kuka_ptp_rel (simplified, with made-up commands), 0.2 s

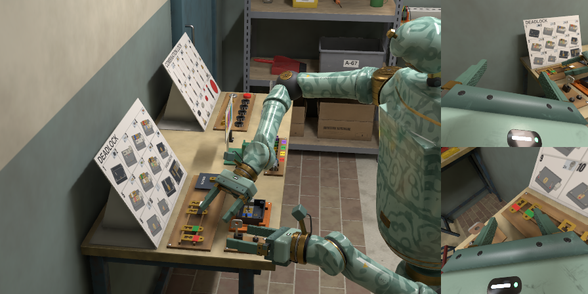R joints 88 44 -110 103 12 -28 -89, 595 -115 65, 70 51 -50, 59 -81 0, 78. L joints 19 23 -7 114 66 -45 152, 579 177 179, 83 -55 -7, -55 -78 -30, 110. Torso joints 323. Base. Camera 812 1299 966, -15 -89 -44, -99 17 -1

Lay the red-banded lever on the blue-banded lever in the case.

R: PTP_REL {A1 6.80, A2 -6.22, A3 -8.69, A4 -12.54, A5 -1.47, A6 21.87, A7 -8.13}
